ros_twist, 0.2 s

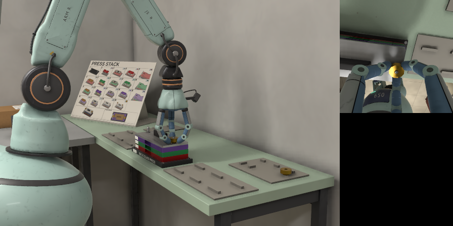R 273 -174 77, 0 -1 -100, -71 -71 0, 22, tips 0 -19 145, 17 9 145, -16 9 145. Base. Camera -693 -953 374, 76 62 -17, 63 -78 -2

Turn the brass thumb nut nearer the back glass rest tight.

twist: {linear: {x: 0.000, y: 0.000, z: 0.000}, angular: {x: 0.01, y: 0.01, z: -2.08}}
gripper: {position: 0.007}
thumb: {thumb_x: 0.000, thumb_y: 0.000, thumb_z: 0.000}
index: {index_x: 0.000, index_y: 0.000, index_z: 0.000}
middle: {middle_x: 0.000, middle_y: 0.000, middle_z: 0.000}
cmd_vel: {linear: {x: 0.000, y: 0.000}, angular: {z: 0.00}}
